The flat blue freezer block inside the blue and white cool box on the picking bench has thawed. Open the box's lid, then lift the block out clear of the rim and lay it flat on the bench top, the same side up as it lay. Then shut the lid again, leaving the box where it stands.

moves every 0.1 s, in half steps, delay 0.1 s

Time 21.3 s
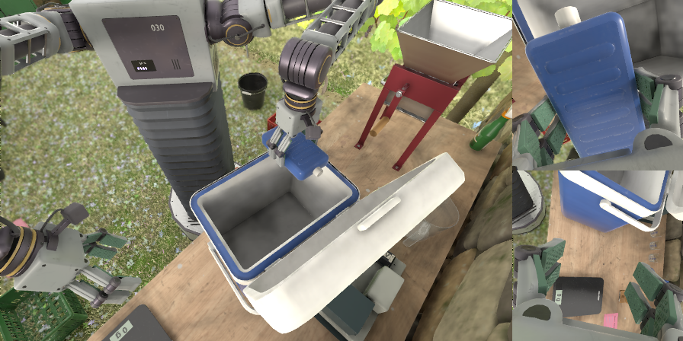C555 R435620279544589508557479421091e359564363 L523623353499600499418499442092e568566442

L518492539
L515494536
L513494538
L515494538e502592508
L515494538e496570509
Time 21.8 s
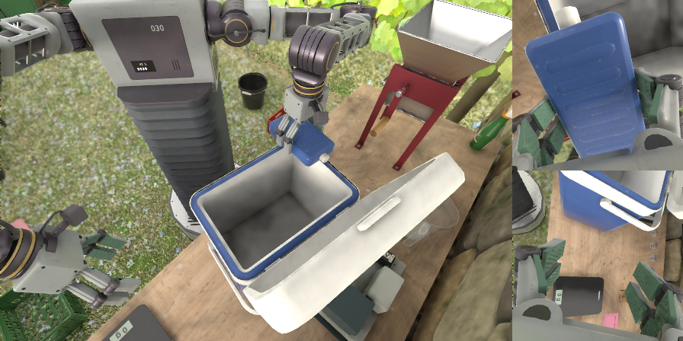C555 R434620279544589509557479421091e359565363 L528622362499600500418499442092e572593447

L515496538e495540515
L512492532e501512524
L510496531e501498524
L508494529e503494528
L509490527e504488530
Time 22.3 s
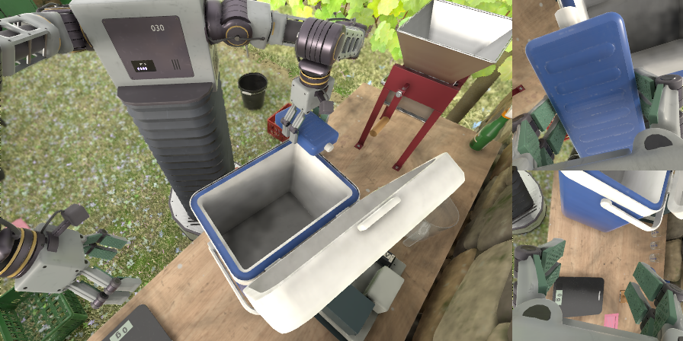C555 R434620279544589509557479421091e359565363 L532622371500600500419500442092e571607452

L509496527e501492526
L509494527e501492528
L509492527e502490530
L509496527500500500500e499494529
L512494530e495494529
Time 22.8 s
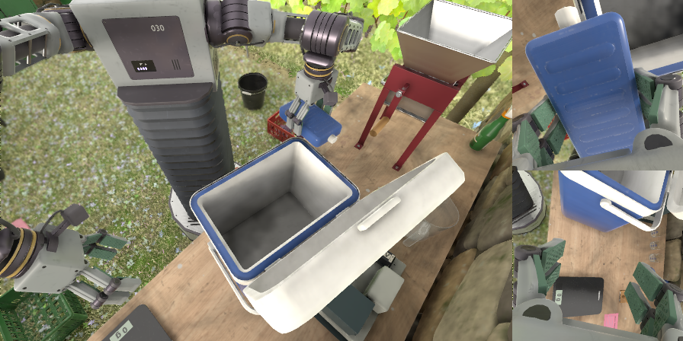C555 R434620279544589509557479421091e359565363 L536622378500600500419500441092e570607461

L515494538e496496542
L521496543e493496548
L521498545e491498547
L521494543e489496547
L526504550e483504558
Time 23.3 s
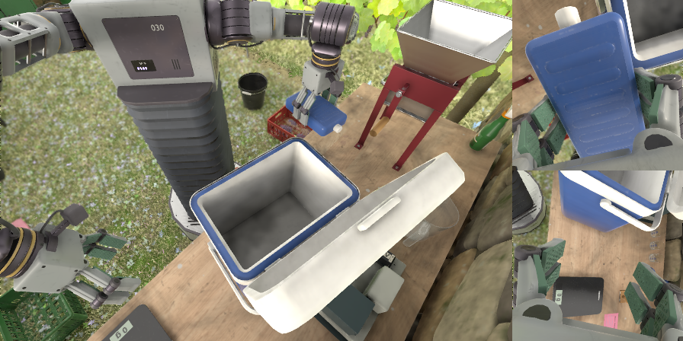C555 R434620279544589508557479421091e359565363 L541622388500600500419500441092e568607473

L543520563e470520577
L557540575
L565562571
L564580559
L560594549e444546560
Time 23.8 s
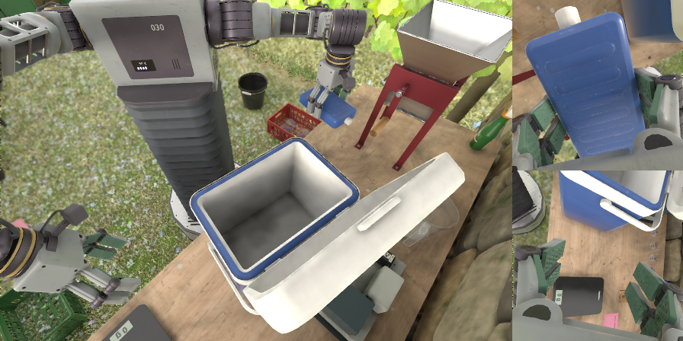C555 R434620279544589508557479421091e359565363 L555634405499600500419500441092e557615495

L553600541500498498500e446548545
L543606530e450544538
L533612524e452550526
L520616517e458550514
L510620510e458556504
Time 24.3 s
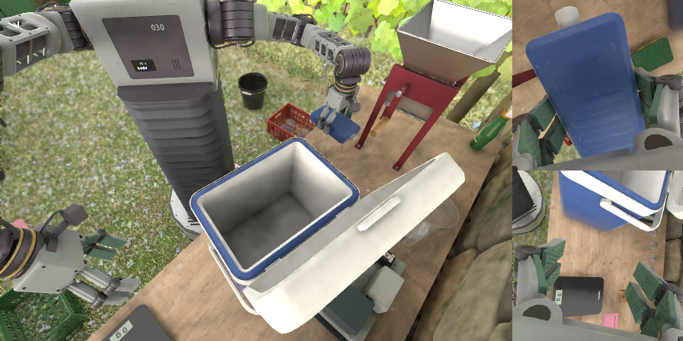C555 R434620279544589508557479421091e359565363 L567664414499600501420500441092e542627508

L503620504e463552497
L498618498498500498500e475536497
L498602498e478530494
L498580500e473544487
L498556498e479536486
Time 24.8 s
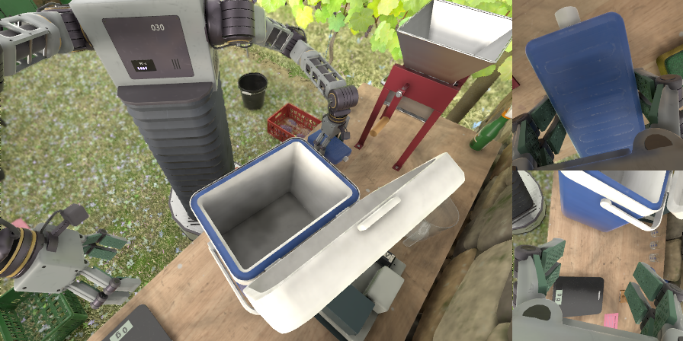C555 R434620279544589508557479421091e359565363 L568696415500600501420500441092e533638509

L496542499e492520489
L496524499
L496514501
L498504500
hold
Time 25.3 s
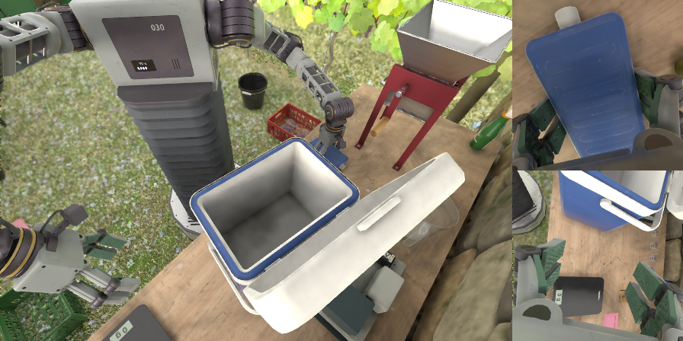C555 R434620279544589508557479421091e359565363 L568706415500600500420500441092e529643507

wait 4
L496494501
hold
L498494500
L498494500
hold
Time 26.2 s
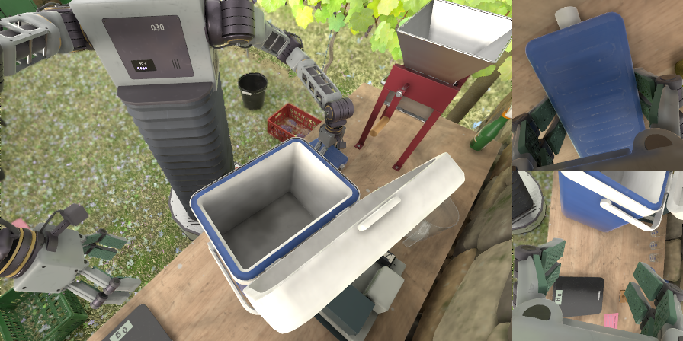C555 R434620279544589508557479421091e359565363 L568706415500600500420500441092e529643507

hold
L498498502
L498502502
L498494502
hold
hold
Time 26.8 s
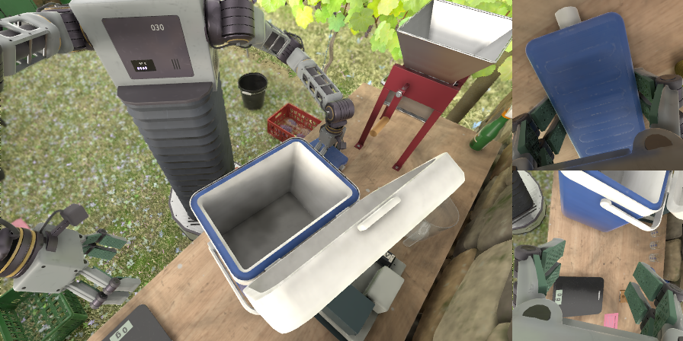C555 R434620279544589508557479421091e359565363 L568706414499600500419500441092e530643507

hold
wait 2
L498496500500500500513
hold
L498496502500500498500
hold
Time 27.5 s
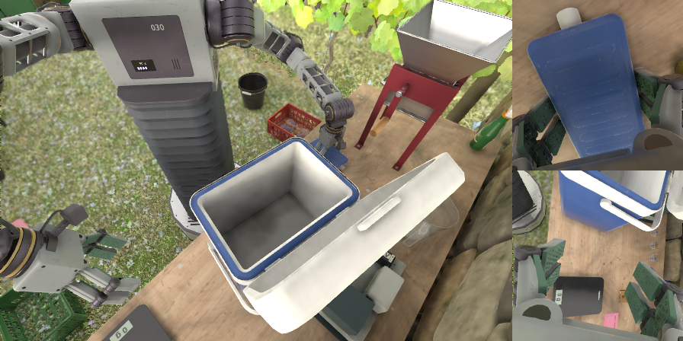C555 R434620279544589508557479421091e359565363 L568706414499600500419500441100e529643507

L496492503
L496472503
L496446503500502500496
L498418500499510496500
L496396501498518492487
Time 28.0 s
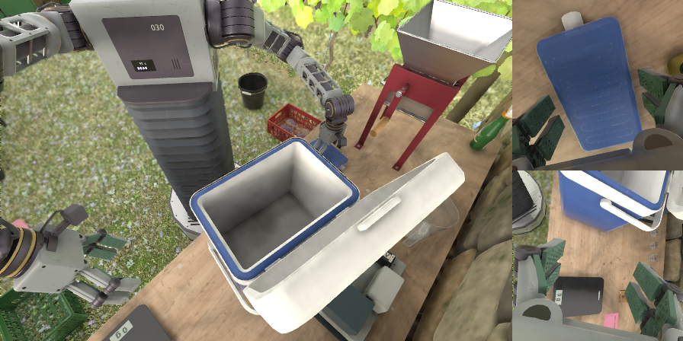C555 R434620279544589508557479421091e360565363 L568701415500600500419500441105e530642508

L496380503500528488500
L496372503499538486489
L496368501499542484500
L498370500499542484489
L498368498499542484500
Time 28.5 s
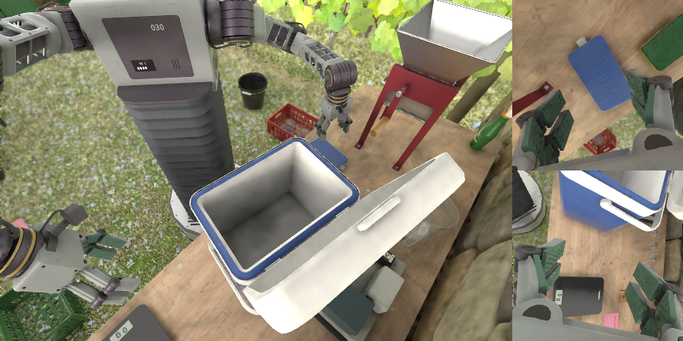C555 R434620279544589508557479421091e360565363 L568669415511599497407509465083e534634510

L495370495497540484491
L493370483497540482500
L490372469499540482494
L485384452499536486500
L479394435500532488500e587444422
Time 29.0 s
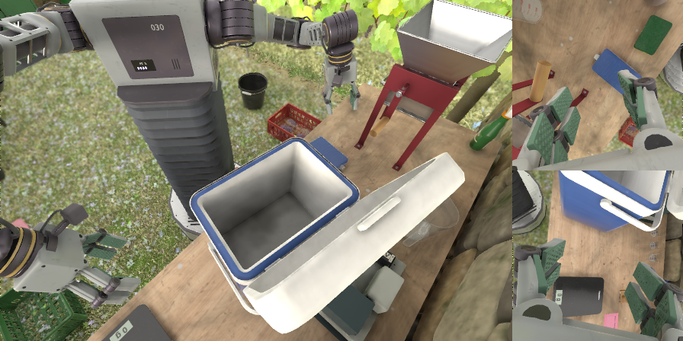C555 R434620279544589508557479421091e360565363 L567635411523596488403524501060e544629504

L477410423500528490500e584428419
L473422415498524490497e573426415
L471432412498520492500e564430410
L470440410497516493500
L470444406497516493500
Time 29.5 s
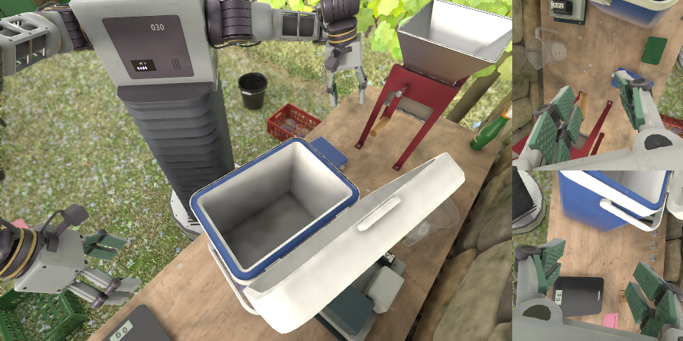C555 R434620279544589508557479421091e359565363 L562613390528594481409533524057e564612483

L469442404497516494500
L469442402499518494500
L469442402498518492500
L468440398497518493497
L468438396497518493500
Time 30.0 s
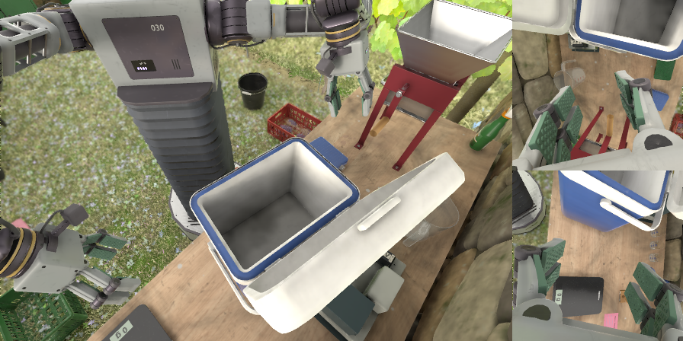C555 R434620279544589508557479421091e359565363 L555598363531592476415538538057e572593456

L467438394497518493500
L465436395497518493500
L468438396497518493500e470416418
L470438396496518491500
L471436394494518491500
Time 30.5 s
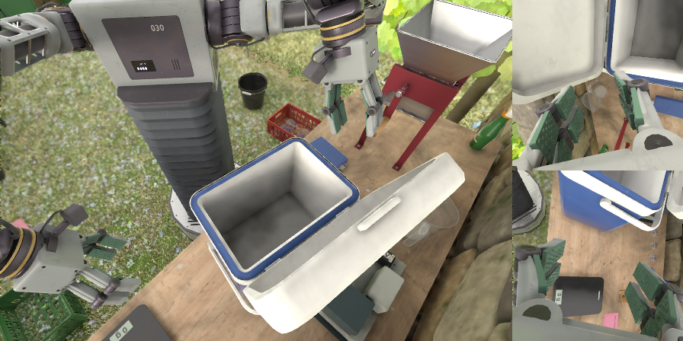C555 R434620279544589508557479421091e359565363 L547583334532590470425543550054e568572432

L467440392496520491497
L466444388496522491500
L466452388496524491500
L469458394496526489500
L475468415494522491500
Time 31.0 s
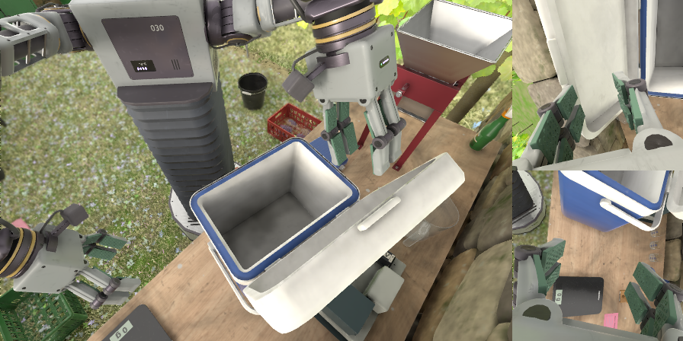C555 R434620279544589508557479421091e359564363 L539568304532587463439549563051e553554412

L483478442495516493500
L493488473
L499494496498504498500
L501496504
L499496504
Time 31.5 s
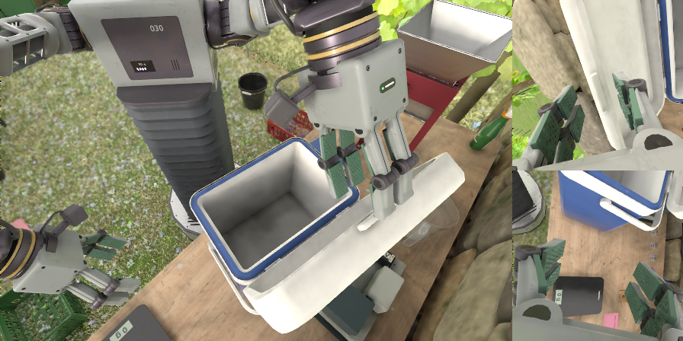C555 R434620279544589508557479421091e359564363 L535563289532585458450553569051e545549404

L498498502
L504514497
L511530492500498500497
L515538491
L517538491498500500488
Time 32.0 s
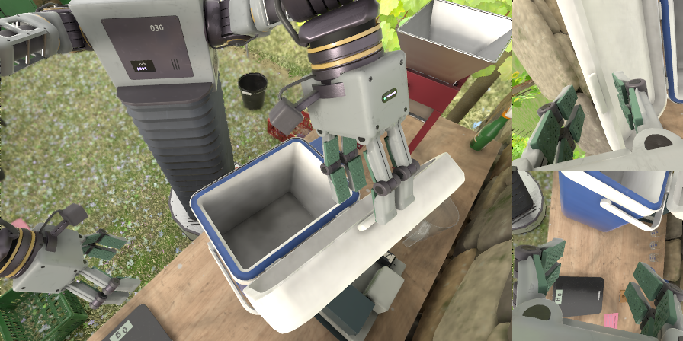C555 R434620279544589508557479421091e359564363 L536567288532585458450553568050e546551404

L511528494
L504518499500500500493
L489502514500500498500
L477492527497498496500e505504503
L468482543497498494500e508502511
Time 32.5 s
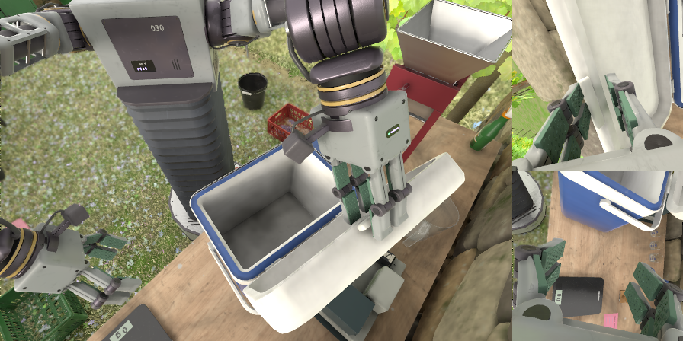C555 R435620279544589508557479421091e359564363 L539574287532584457450553568033e548553405

L460482555497498494497e509498517
L449482571497498493500e512494522
L438488581496496491500e513496524
L430494591496496489500e513496524
L427504598496496489510e510496522
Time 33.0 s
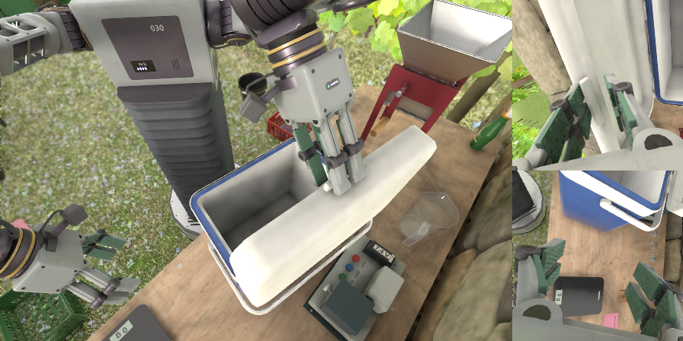C555 R434620279544589508557479421091e359564363 L527571302539580454452560564030e553553412

L429510595496496489500e505494517
L434518588496494491524e502494510
L438526581496494491500e498496502
L447534571496494491528e494488501
L453550564494496489500e492486500
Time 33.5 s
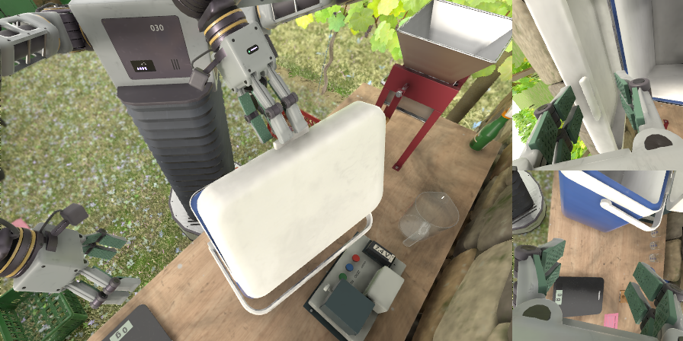C555 R434620279544589509557479421091e359565363 L509575326549573452456568559059e555552418

L458562557494494489523e485476499
L463572550496494491500e478468494
L466584547496494491500e473466487
L470592545496494491500
L473596540496496491500
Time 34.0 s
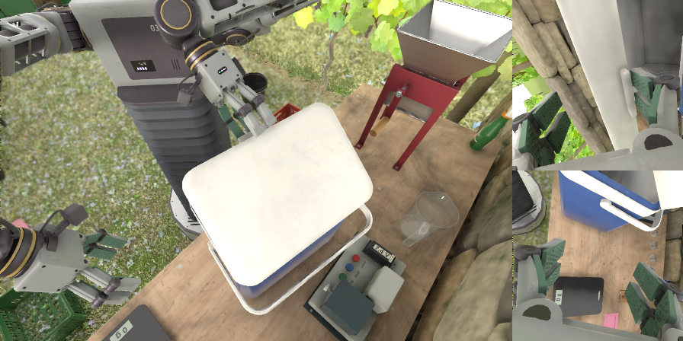C555 R434620279544589508557479421091e359565363 L499593340558564450461576552090e551545418

L477590531497496493500
L484576521497496493500e469506447
L489566514497496494500e472512448
L492558512497498496500e476512458
L494544509497498496500e477508464
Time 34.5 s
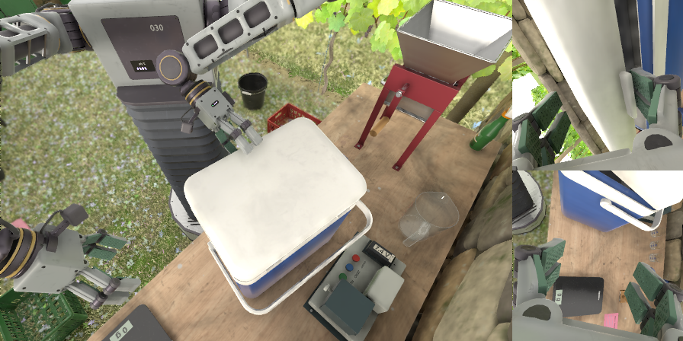C555 R434620279544589509557479421091e359565363 L493616347565557450465581547090e543545406

L493534507e480508469
L495524507500500498500e483508477
L495522507500500498500e486510478
L494518509
L490512510500500498505
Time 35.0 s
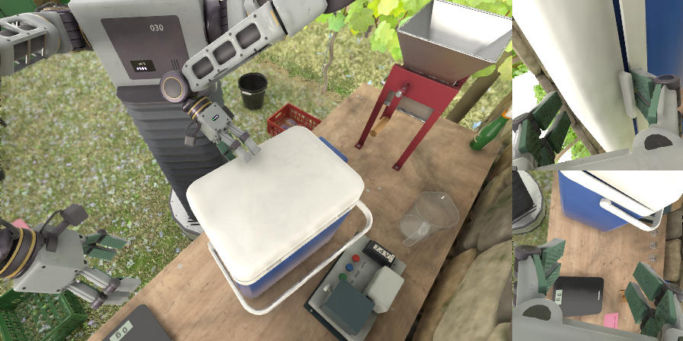C555 R434620279544589508557479421091e359564363 L492626348567555449466583545090e539546399

L477490519
L465466527500500500507
L452434536500498500500
L449414540e475466509
L456422535e481474508
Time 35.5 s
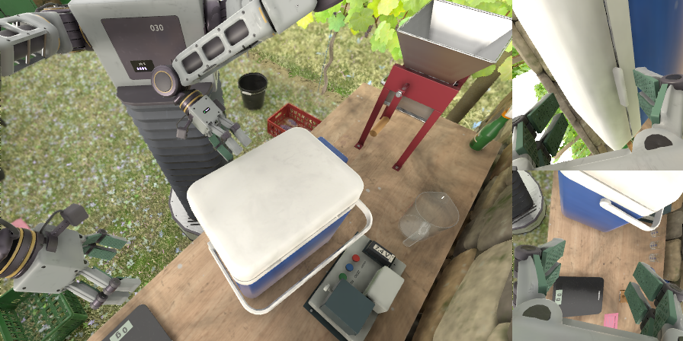C555 R434620279544589508557479421091e359564363 L486621353567554449467583544097e534543397

L470446524
L484470511
hold
hold
hold
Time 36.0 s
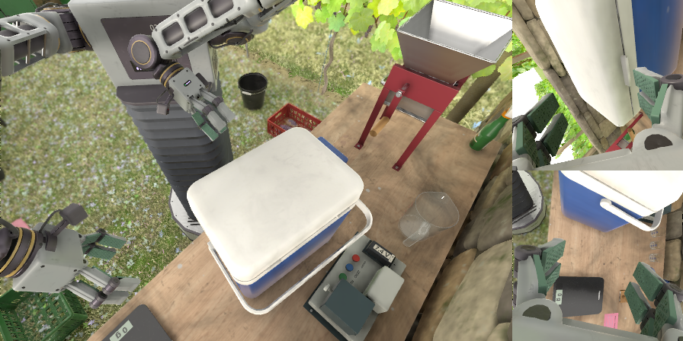C555 R434620279544589508557479421091e359565363 L479608358567554450467583545097e531538399

hold
L497496505
L497496505
L497496505
hold
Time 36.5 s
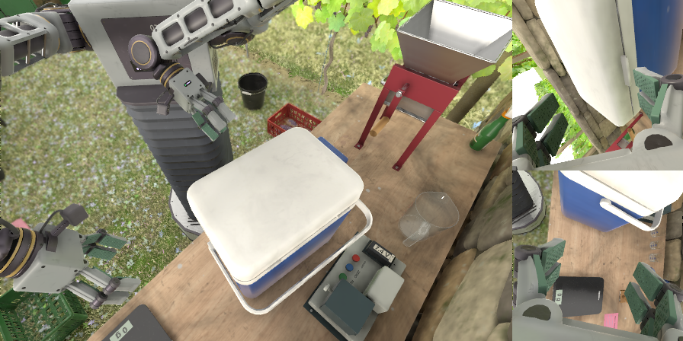C555 R434620279544589508557479421091e359564363 L479609358567554450467583545097e530538399

hold
hold
hold
hold
hold
